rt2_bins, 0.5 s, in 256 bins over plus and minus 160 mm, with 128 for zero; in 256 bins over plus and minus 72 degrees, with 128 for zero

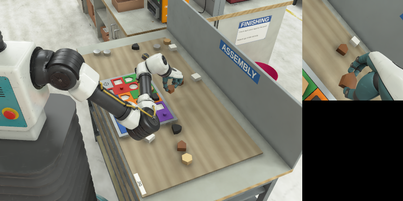R 423 -509 81, 0 0 -100, 70 -71 0, 33, tips 15 22 124, 24 70 125, 6 70 125, -10 42 56, -22 42 51. Base. Camera -692 -485 1021, 73 5 -68, 6 -100 0

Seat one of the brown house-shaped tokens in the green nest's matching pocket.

0 177 221 129 128 128 111 208 127 128 128 128 128 129 128 127 128 128 129 128 128 128 128 128 128 128
